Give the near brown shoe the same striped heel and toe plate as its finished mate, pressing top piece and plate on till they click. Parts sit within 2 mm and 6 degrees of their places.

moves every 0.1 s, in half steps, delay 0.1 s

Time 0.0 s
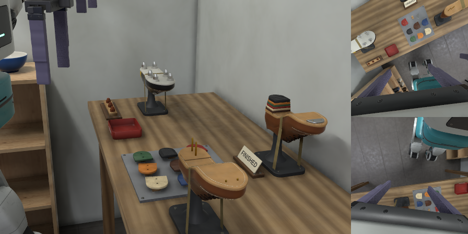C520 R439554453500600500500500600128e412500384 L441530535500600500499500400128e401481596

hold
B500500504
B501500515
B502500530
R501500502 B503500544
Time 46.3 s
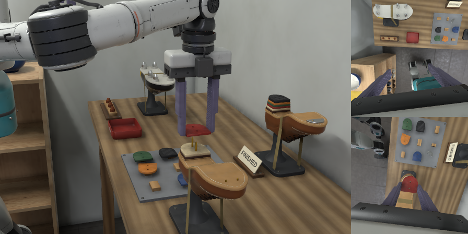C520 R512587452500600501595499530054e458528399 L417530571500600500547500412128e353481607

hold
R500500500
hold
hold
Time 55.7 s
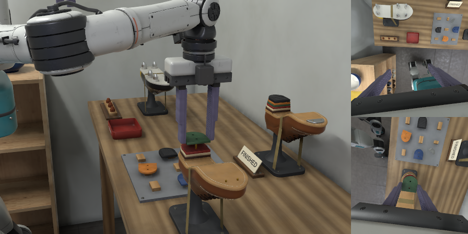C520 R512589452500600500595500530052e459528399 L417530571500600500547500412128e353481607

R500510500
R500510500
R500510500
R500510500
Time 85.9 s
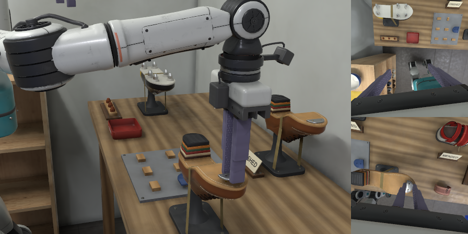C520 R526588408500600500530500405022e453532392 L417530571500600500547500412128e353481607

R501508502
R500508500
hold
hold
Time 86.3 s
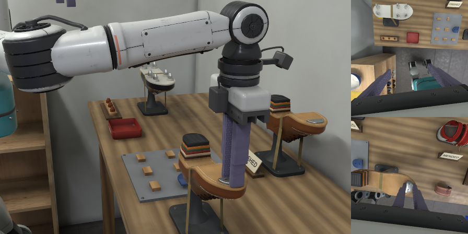C520 R526589408500600500530500405022e453533392 L417530571500600500547500412128e353481607

hold
R502500499
hold
R500502500
hold
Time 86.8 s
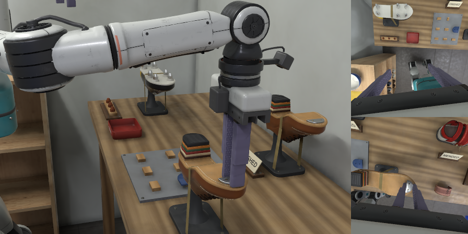C520 R526589408500600500530500405022e453533392 L417530571500600500547500412128e353481607

R500502500500500500514
hold
hold
hold
hold
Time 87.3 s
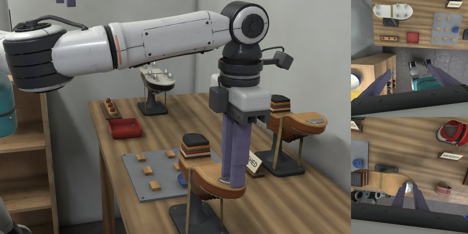C520 R526589408500600500530500405036e453533392 L417530571500600500547500412128e353481607

hold
R500496500
R500488500
R499486503
R497490505
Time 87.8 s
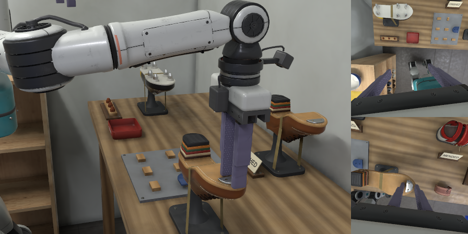C520 R526588408500600500530500405036e453532392 L417530571500600500547500412128e353481607

hold
R501498502
R501500502500500500473
hold
R500500500
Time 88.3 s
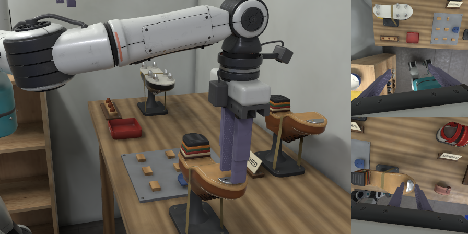C520 R525587409500600500530500405036e453532392 L417530571500600500547500412128e353481607

hold
hold
hold
hold
R500504500
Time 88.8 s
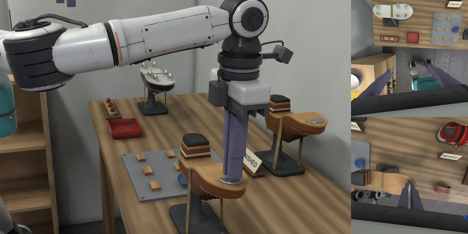C520 R525587409500600500530500405007e453532392 L417530571500600500547500412128e353481607

R500510500
R500514500
R500516500
R497518499
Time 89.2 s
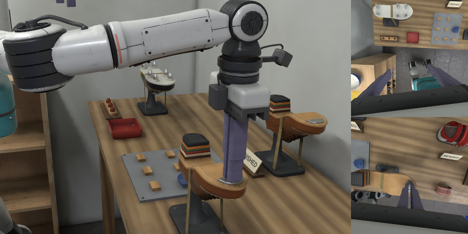C520 R526588409500600500530500405007e453532392 L416530571500600500547500412128e353481607

R497524499
R499528498
R499532498
R499534498
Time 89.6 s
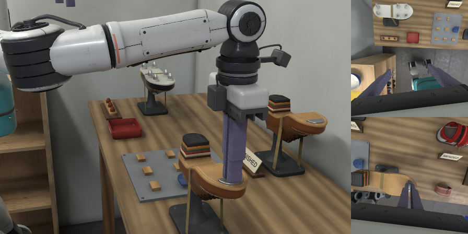C520 R525588409501600500530499405007e453533392 L416530572500600500547500412128e353481607

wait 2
R499522498
R497506499
R495474497
R484442495500500500540
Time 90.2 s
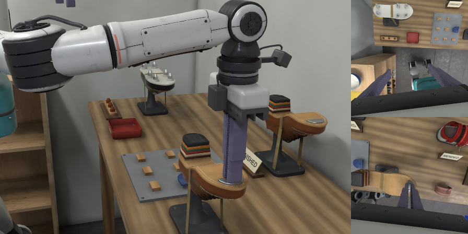C520 R525588409500600500530500405007e453532392 L417530571500600500547500412128e353481607

R454440488502500499540
R425462476500500500540
R412480470500500500540
R410488471501500502540
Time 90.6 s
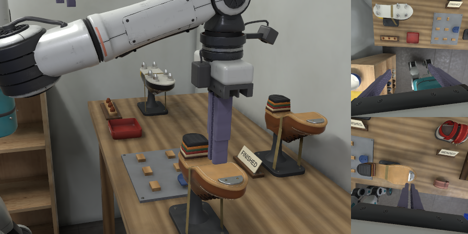C520 R514577405501600500530499405018e443536384 L417530571500600500547500412128e353481607

R425492476501500502540
R442494483501500502540
R451496485501500502540e462504481 Le498500501
R458496487501500502540e465496482
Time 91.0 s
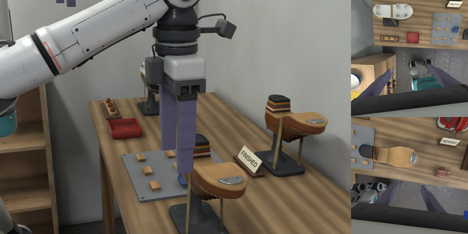C520 R498576400501600500530500405098e432540378 L417530571500600500547500412128e353481607

R465496489e472494486
R479496492e482498491
Re495498497
R498500501
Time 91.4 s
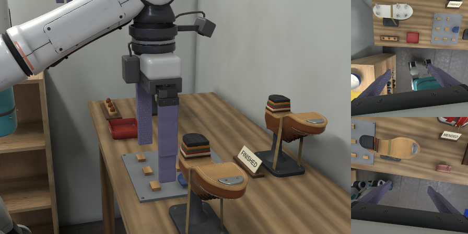C520 R492575398500600500530500405128e427539376 L417530571500600500547500412128e353481607

hold
hold
hold
hold
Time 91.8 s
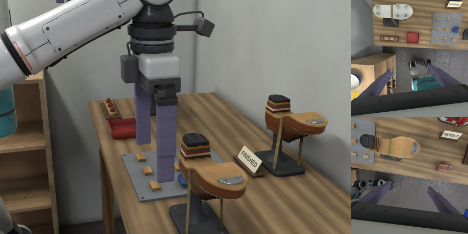C520 R492575398500600500530500405128e427539376 L417530571500600500547500412128e353481607

hold
hold
hold
hold
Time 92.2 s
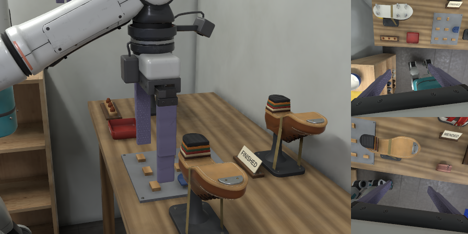C520 R492575398500600500530500405128e427539376 L417530571500600500547500412128e353481607

done
